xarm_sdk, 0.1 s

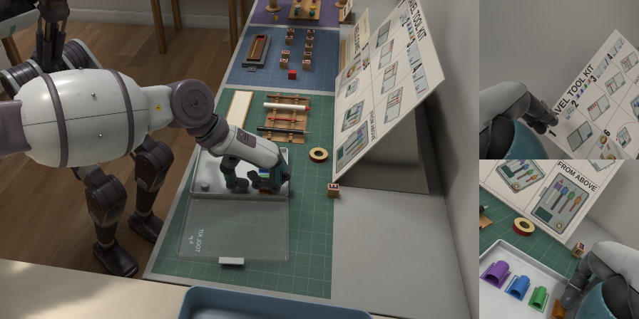R 693 -71 9, 2 2 -100, 85 53 2, 14, tips 24 33 133, 26 82 134, 9 54 93. L 569 408 368, 0 0 -100, -100 0 0, 119, tips 21 14 152, 30 -130 154, 6 -130 154. Camera 1068 -567 643, -48 57 -66, 78 62 -3
right.set_servo_cartesian([693.3, -70.7, 9.3, 178.6, -0.3, 121.7])
right.set_gripper_position(100)
right.move_thumb(24.1, 33.5, 133.2)
right.move_index(25.9, 81.8, 133.8)
right.move_middle(8.8, 54.1, 92.9)
left.set_servo_cartesian([568.6, 407.6, 368.3, -180.0, 0.0, -90.0])
left.set_gripper_position(850)
left.move_thumb(21.4, 13.5, 151.9)
left.move_index(29.9, -129.6, 153.6)
left.move_middle(5.8, -130.1, 154.5)

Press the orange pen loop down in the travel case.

right.set_servo_cartesian([692.4, -71.5, 3.5, 179.4, -0.2, 121.8])
right.set_gripper_position(98)
right.move_thumb(24.1, 35.5, 133.2)
right.move_index(25.9, 82.8, 137.0)
right.move_middle(8.8, 54.2, 92.4)
left.set_servo_cartesian([569.5, 407.5, 367.9, -180.0, 0.0, -90.0])
